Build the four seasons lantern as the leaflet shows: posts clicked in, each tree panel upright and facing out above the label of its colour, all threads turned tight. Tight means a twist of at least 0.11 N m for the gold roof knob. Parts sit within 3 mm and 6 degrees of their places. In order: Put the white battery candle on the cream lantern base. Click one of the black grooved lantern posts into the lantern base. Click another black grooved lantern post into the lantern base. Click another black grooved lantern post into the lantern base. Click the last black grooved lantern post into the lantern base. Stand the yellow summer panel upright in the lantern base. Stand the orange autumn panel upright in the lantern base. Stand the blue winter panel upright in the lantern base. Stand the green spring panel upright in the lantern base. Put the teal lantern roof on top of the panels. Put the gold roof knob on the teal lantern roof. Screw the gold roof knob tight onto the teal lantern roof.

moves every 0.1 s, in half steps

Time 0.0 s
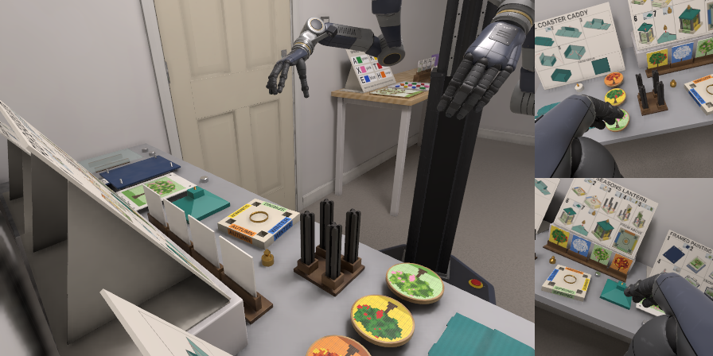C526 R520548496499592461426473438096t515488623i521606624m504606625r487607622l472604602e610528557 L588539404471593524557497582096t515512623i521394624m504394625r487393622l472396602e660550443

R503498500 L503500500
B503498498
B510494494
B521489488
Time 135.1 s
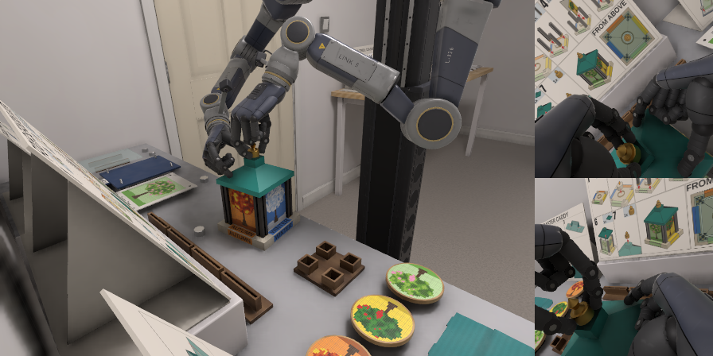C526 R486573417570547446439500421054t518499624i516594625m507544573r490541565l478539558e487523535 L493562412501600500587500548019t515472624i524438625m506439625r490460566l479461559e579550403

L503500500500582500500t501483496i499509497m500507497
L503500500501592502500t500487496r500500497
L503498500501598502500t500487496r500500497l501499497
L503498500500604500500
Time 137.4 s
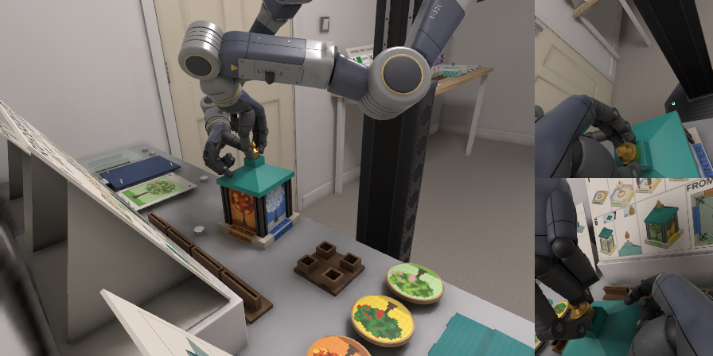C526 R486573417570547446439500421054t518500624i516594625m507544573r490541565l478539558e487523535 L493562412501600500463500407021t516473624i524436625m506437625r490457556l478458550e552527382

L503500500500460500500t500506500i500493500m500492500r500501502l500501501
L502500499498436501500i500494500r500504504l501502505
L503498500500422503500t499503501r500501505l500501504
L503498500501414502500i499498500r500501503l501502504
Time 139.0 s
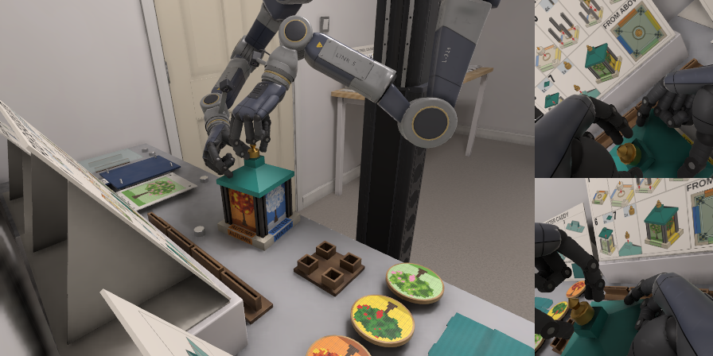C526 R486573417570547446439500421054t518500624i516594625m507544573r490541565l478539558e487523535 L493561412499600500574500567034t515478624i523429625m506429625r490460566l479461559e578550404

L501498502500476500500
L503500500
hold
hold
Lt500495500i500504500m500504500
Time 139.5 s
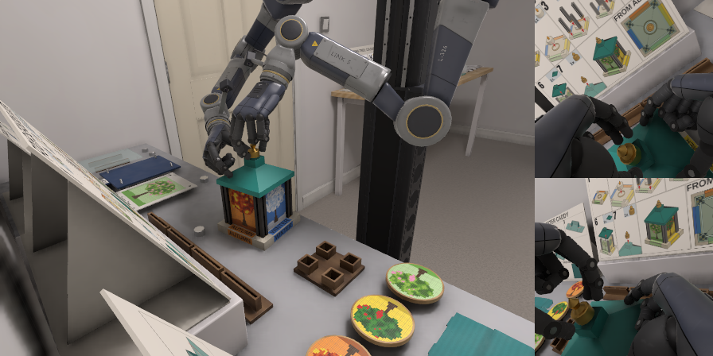C526 R486573417570547446439500421054t518500624i516594625m507544573r490541565l478539558e487523535 L493561412499600500570500571034t515478624i523429625m506429625r490460566l479461559e576549404

L502502499
Lt500495500i500504500m500504500
Lt500495500i500504500m500504500
Lt500501500i500504500m500504500
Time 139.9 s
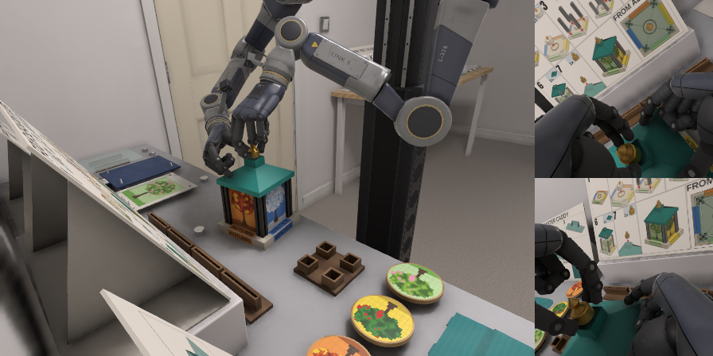C526 R486573417570547446439500421054t518500624i516594625m507544573r490541565l478539558e487523535 L493562412500600500571500571025t515473625i523434625m506433625r490460566l479461559e576549404

Lt500501500i500504500m500504500
Li500504500m500504500
L503498500500504500500i500504500m500504500
L503500500500528500500i500504500m500504500
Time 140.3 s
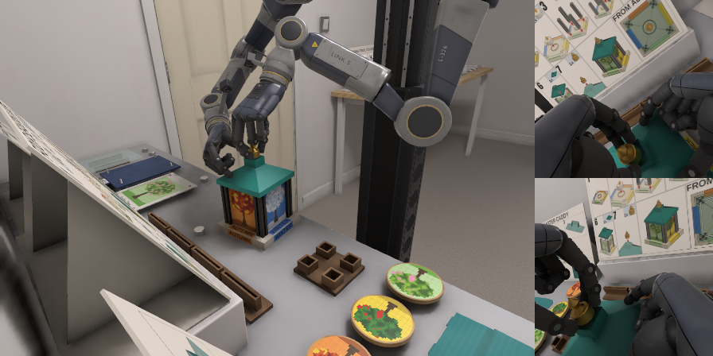C526 R486573417570547446439500421054t518500624i516594625m507544573r490541565l478539558e487523535 L493562412500600500571500570021t515474625i524438625m506438625r490460566l479461559e576549404

L503502500500554500500t500496499i500501499m500501499
L506500501500572500500t501489498i499503499m500503499r500500498l500500499
L504500502500582500500t501483496i499506498m500505498r500500497l501500497
L503500500500590500500t501484495i499510497m500507497
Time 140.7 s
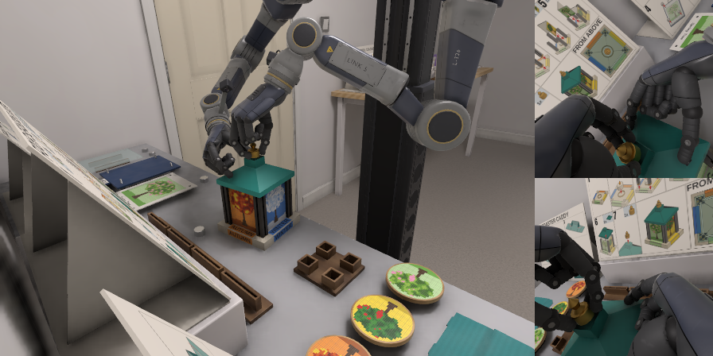C526 R486573417570547446439500421054t518499624i516594625m507544573r490541565l478539558e487523535 L493562412500600500596500526017t516471624i524438625m506439625r490460565l479461558e584551403

L503498500500598500500t501484495i499511496m500509496r500500497l501499497
L503498500500604500500r500500497l501499497e485488459
L503498500501608502500i498510497
L503498500503610500500m499508497r500500497l500500498
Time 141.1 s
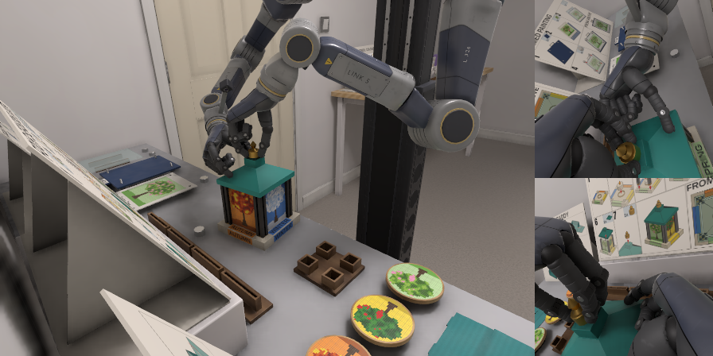C526 R486573417570547446439500421054t518499624i516594625m507544573r490541565l478539558e487523535 L493562412500600500587500451016t516470624i525439625m507440625r490460561l480460555e581549395

L503498500502610499500
L503498500500608500500r500500497l500500498
L504498499500602500500
L504498499500594500500
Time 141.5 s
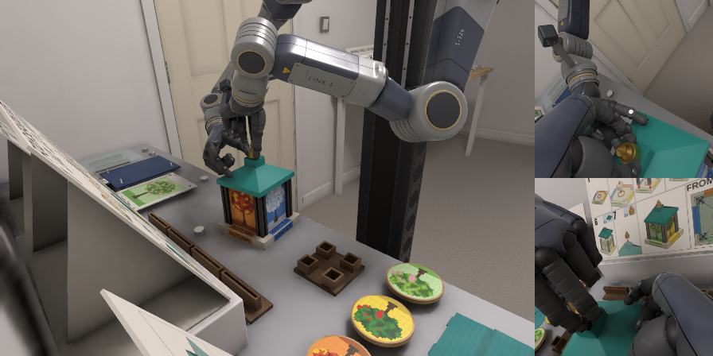C526 R486573417570547446439500421054t518499624i516594625m507544573r490541565l478539558e487523535 L493562412500600500525500403015t516470624i525439625m506440625r491460558l479460553e567539384

L504498499499588498500t500484496r499499498l500499499
L504498499499578498500
L504498499499566498500
L504498499500538500500t499485495r500498499l500499499
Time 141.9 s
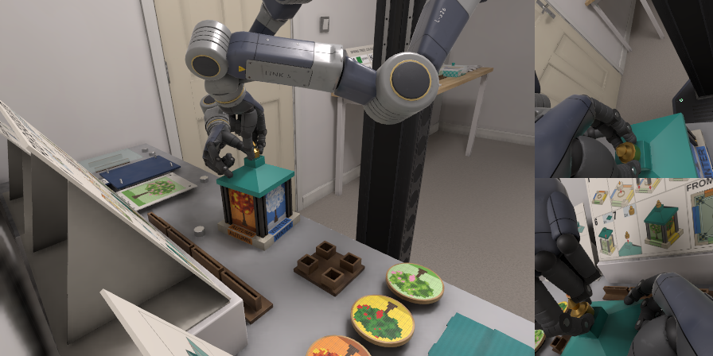C526 R486573417570547446439500421054t518499624i516594625m507544573r490541565l478539558e487523535 L493562412500600500466500406015t516470624i524439625m506440625r490459557l479459551e554528382

L502498499500512500500
hold
hold
Lt500488497i498507498m500506498
L503500500t500496499i499502499m500502499
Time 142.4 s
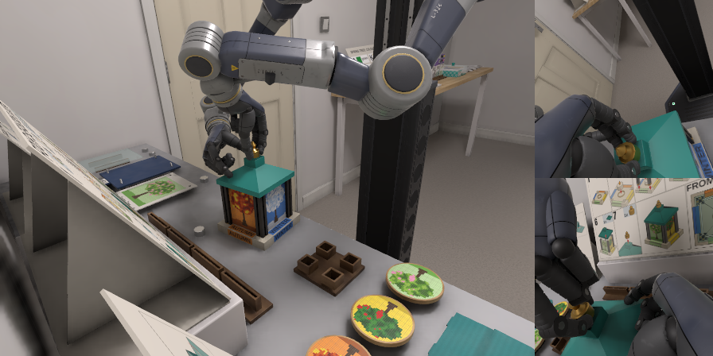C526 R486573417570547446439500421054t518499624i516594625m507544573r490541565l478539558e487523535 L493562412500600500461500408016t515470624i524439625m506440625r490457556l478458551e552527382

Lt500501500i500499500m500499500
L503500498500496500500t500502500i500498500m500498500
L502500499500472500500t500503500i500497500m500497500
L503500500500446500500t500504500i500496500m500496500
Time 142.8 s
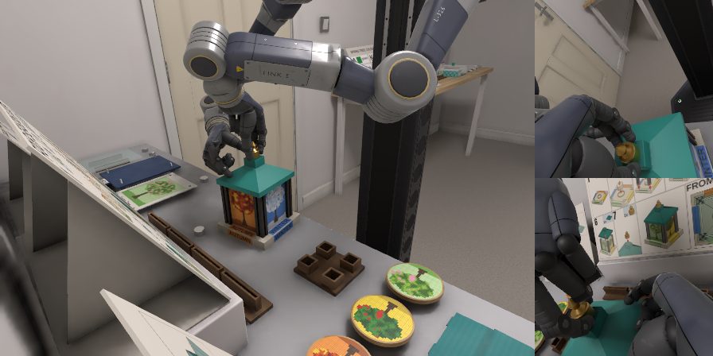C526 R486573417570547446439500421054t518499624i516594625m507544573r490541565l478539558e487523535 L493562412500600500476500403022t515473624i524436625m506437625r490457556l478458551e554529382

L503498500498430501500t500506500i500491500m500490500r500502504l500501504
L503498500498418501500t500504500i500493500r500501504l500501503
L503498500500408500500r500502507l501502506
L503498500500402500500i499499500m501499500l500500503
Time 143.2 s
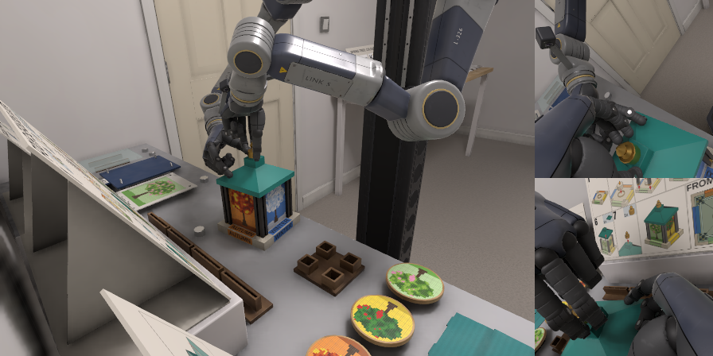C526 R486573417570547446439500421054t518499624i516594625m507544573r490541565l478539558e487523535 L493562412501600500539500408034t515478624i524428625m506428625r490459562l479460556e568540385

L503498500500398500500r500501505l500500503
L503498500500394500500r500500502l500500502
L501498502500392500500r500500502
L501498502498392501500
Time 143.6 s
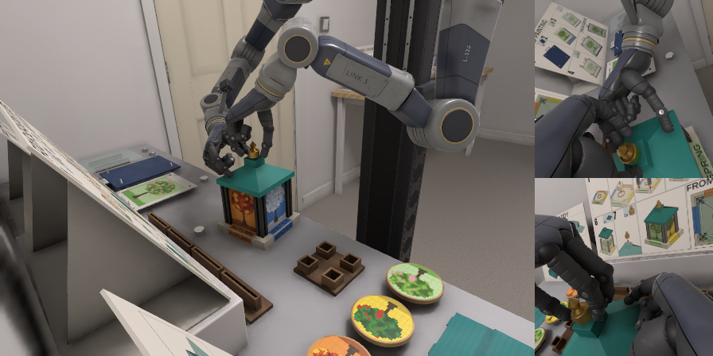C526 R486573417570547446439500421054t518499624i516594625m507544573r490541565l478539558e487523535 L493562412501600501594500466035t515478624i524428625m507428625r490460565l478460558e582549396

L503498500498394501500r500500501l500500501
L501500502498398501500
L501500502499406498500
L501498502499414498500l501501501
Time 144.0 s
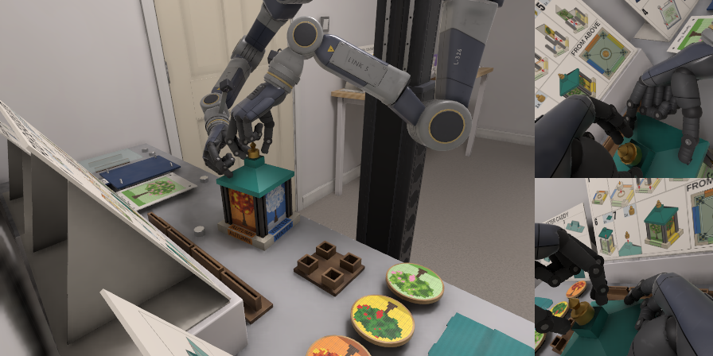C526 R486573417570547446439500421054t518500624i516594625m507544573r490541565l478539558e487523535 L493561412500600501592500539034t515478624i523428625m507428625r490460566l478460559e583551403

L501500502497424500500
L501500502498436501500
L503498500500462500500
hold
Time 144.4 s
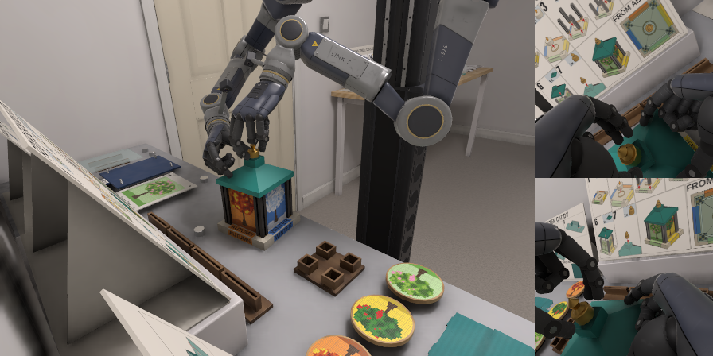C526 R486573417570547446439500421054t518500624i516594625m507544573r490541565l478539558e487523535 L493561412499600500570500571034t515478624i523428625m507428625r490460566l479461560e576549404

hold
hold
L503502500t500495500i500505500m500505500
hold
Li500505500m500505500
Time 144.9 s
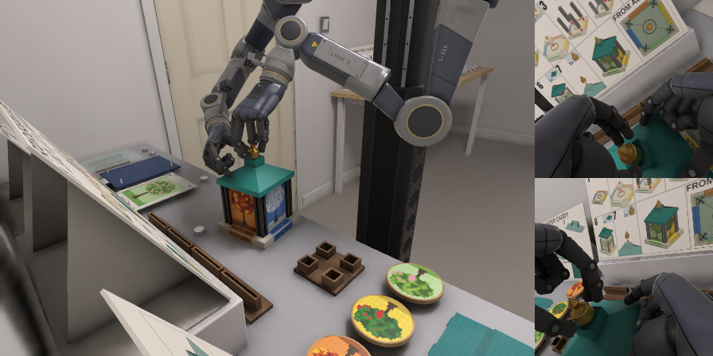C526 R486573417570547446439500421054t518500624i516594625m507544573r490541565l478539558e487523535 L493562412500600500571500571028t515475624i524432626m507432625r490460566l479461560e576549404

L503500500t500496500i500506500m500505500
Lt500496500i500505500m500505500
Lt500501500i500506500m500505500
Li500506500m500505500
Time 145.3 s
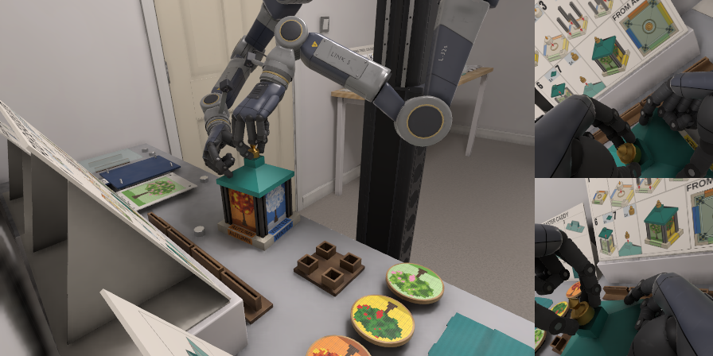C526 R486573417570547446439500421054t518500624i516594625m507544573r490541565l478539558e487523535 L493562412500600500571500571020t515473625i524437626m507437625r490460566l479461560e576549404

L502500499500504500500t500498500i500501500m500501500
L503500500500526500500t501490498i499503498m499503498r500500499l500500499
L504500502500554500500t501483496i499505497m499505497r500500497l500500497
L503500500500572500500t501481495i499509497m499507497l501500497
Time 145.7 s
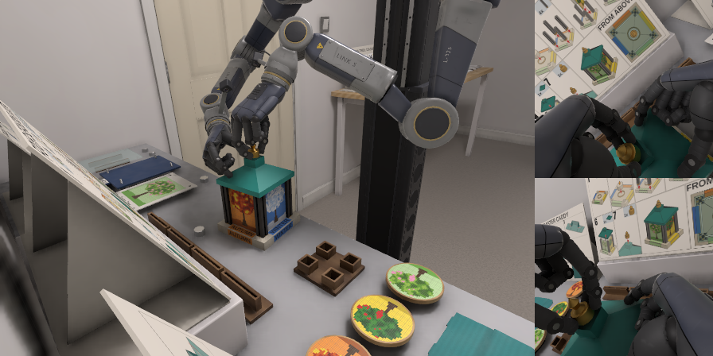C526 R486573417570547446439500421054t518499624i516594625m507544573r490541565l478539558e487523535 L493562412501600500584499554018t516471624i523438625m506439625r490460565l479461558e580550403

L503500500500582500500t501484495m500507497r500500497
L503500500501590502500t501484495i498510497m500507497r500500497l501499497
L503500500501598502500
L503500500500604500500t500484495r500500497e485488459
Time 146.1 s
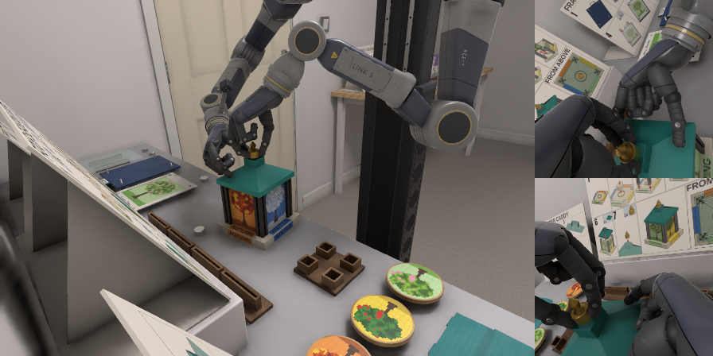C526 R486573417570547446439500421054t518499624i516594625m507544573r490541565l478539558e487523535 L493562412500600500599500490016t516470624i523438625m506439625r490460561l479460555e585551401

L503500500500608500500r500500497l500500498
L503500500501610502500
L503500500501610502500
L503500500500608500500i499510497r500499498l500499498
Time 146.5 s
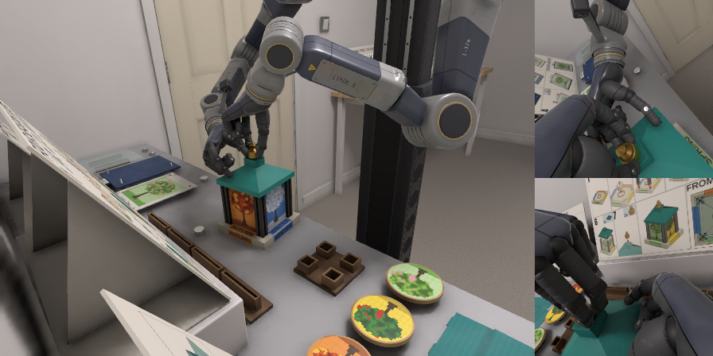C526 R486573417570547446439500421054t518499624i516594625m507544573r490541565l478539558e487523535 L493562412500600500560500420016t515470624i523439625m506439625r491460559l479460553e575544389

L503500500499602498500
L503498500499596498500
L504498499502588499500r499499499l500499499
L504498499500578500500
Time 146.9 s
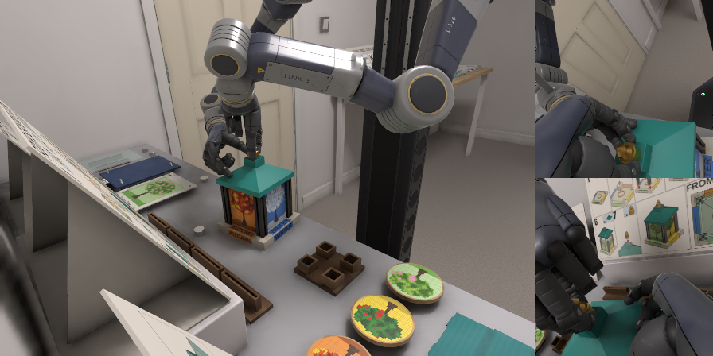C526 R486573417570547446439500421054t518499624i516594625m507544573r490541565l478539558e487523535 L493562412500600501491501400016t515470624i524439625m506439625r490459557l479459551e560533381

L503498500499566498500t499487496i498509497m500506498r499498499
L503498500499538498500t499490497i499508497m500505498
L503498500500512500500
Lt500489497i499507498
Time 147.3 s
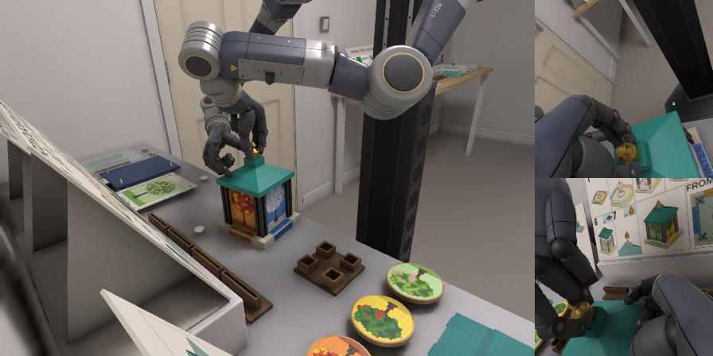C526 R486573417570547446439500421054t518499624i516594625m507544573r490541565l478539558e487523535 L493562412500600500461501408017t514471624i524439625m506439625r490458556l478458551e553527382

Lr500499500
Lt500491498i499505499m500503499
L502500499t500497499i500502499m500501499r500500499
Lt500501500i500499500m500499500r500501500
Lt500502500i500498500m500498500
L503500500500496500500t500504500i500497500m500497500
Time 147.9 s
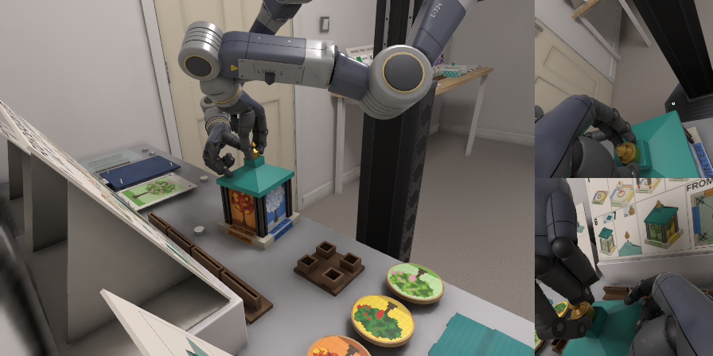C526 R486573417570547446439500421054t518499624i516594625m507544573r490541565l478539558e487523535 L493562412500600500462500408021t514473624i524437626m506437625r490458556l478458551e552527382

L503500500500472500500t500505500i500496500m500496500
L503500500500446500500t500505500i500493500m500492500r500500503l501502502
L503498500498428501500t501503500r500501503l500502505
L503498500498418501500m500494500r500501507l500501504
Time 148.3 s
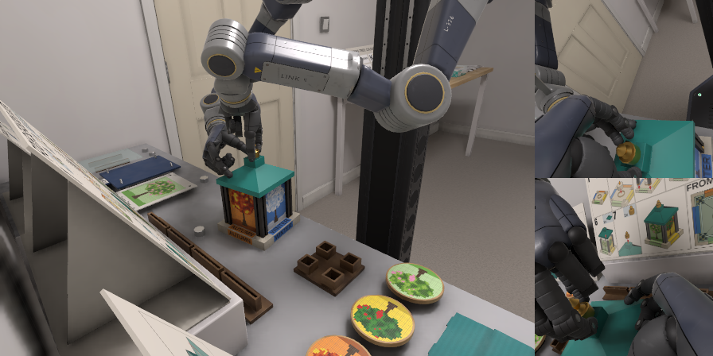C526 R486573417570547446439500421054t518499624i516594625m507544573r490541565l478539558e487523535 L493562412500600500505500400033t514478624i524430626m506429625r490459559l478460554e560534382

L503498500500410500500l500501506
L503498500500402500500m500499500
L503498500500396500500m500501500r500500502l501500504
L503498500501394502500i499499500r500500502
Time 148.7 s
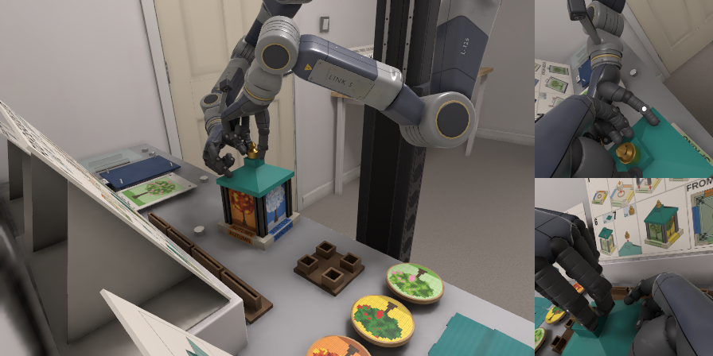C526 R486573417570547446439500421054t518499624i516594625m507544573r490541565l478539558e487523535 L493562412501600500572500431034t515478624i524429626m506428625r490459564l479461559e576545390

L503498500498392501500
L503498500498392501500
L501498502500396500500r500501501
L501500502500400500500
